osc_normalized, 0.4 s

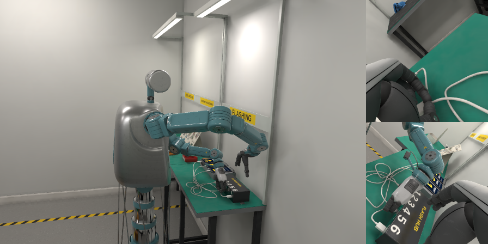R 488 -231 211, 0 12 -99, 1 99 12, 96, tips 15 -12 123, 21 106 124, 4 106 125. L 431 -92 22, -1 -3 -100, -9 100 -3, 0, tips 18 -37 106, 19 -52 108, 6 -44 66. Base. Camera -133 -1401 706, 24 95 -19, 97 -24 2

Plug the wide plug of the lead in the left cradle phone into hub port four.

[0.000, 0.000, 0.000, 0.000, 0.000, 0.000, -1.00, 0.000, 0.000, 0.000, 0.000, 0.000, 0.000, 0.000, 0.000, 0.000, 0.058, 0.000, 0.001, 0.000, 0.000, 0.000, 1.00, 0.000, 0.000, 0.000, 0.000, 0.000, 0.000, 0.000, 0.004, 0.011, 0.000, 0.000, 0.000]
